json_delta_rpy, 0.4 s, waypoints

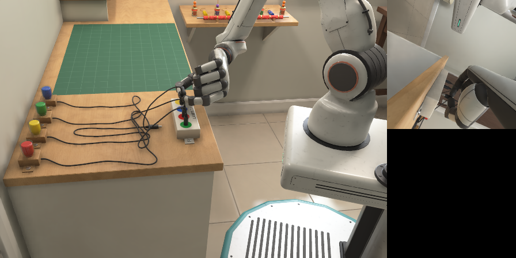R 478 49 70, 71 68 -18, -68 73 7, 0, tips 24 53 155, 26 78 157, 9 64 90, -15 61 80, -31 59 73. Base. Camera 252 866 562, 18 -80 -57, -97 -25 4

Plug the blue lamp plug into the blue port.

{"arm": {"position": {"x": 0.3, "y": -0.8, "z": -10.8}, "rotation": {"roll": -0.3, "pitch": 0.2, "yaw": -0.1}, "thumb": {"thumb_x": 0.7, "thumb_y": 4.8, "thumb_z": -2.0}, "index": {"index_x": 0.7, "index_y": -5.5, "index_z": -2.9}, "middle": {"middle_x": 0.0, "middle_y": 0.0, "middle_z": -0.7}, "ring": {"ring_x": -0.1, "ring_y": 0.1, "ring_z": -0.1}, "little": {"little_x": 0.8, "little_y": 0.0, "little_z": -0.2}}, "base": {"forward": -0.2, "left": -0.1, "turn_left": 0.0}}
